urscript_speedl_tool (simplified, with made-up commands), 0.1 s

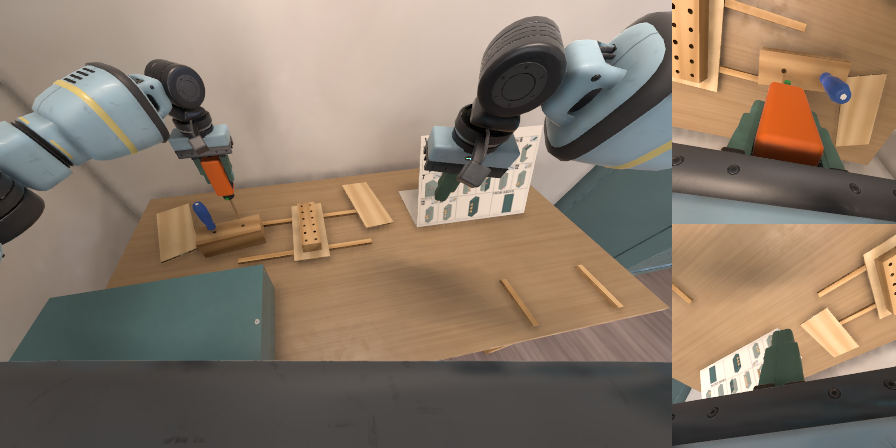R 196 281 311, 3 99 17, -99 0 17, 0. L -294 357 456, -2 100 0, -98 -1 -22, 42. Base. Head 0 50. Camera 618, 0 77 64, 100 0 0

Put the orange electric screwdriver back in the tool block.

right: speedl(in_tool([0.000, 0.000, 0.000, 0.00, 0.00, 0.00]), a=5)
right: rq_move(255)
left: speedl(in_tool([0.004, -0.001, 0.072, 0.00, 0.00, 0.00]), a=5)
left: rq_move(181)
set_base([0.000, 0.000, 0.00])
set_head([0.00, 0.00])
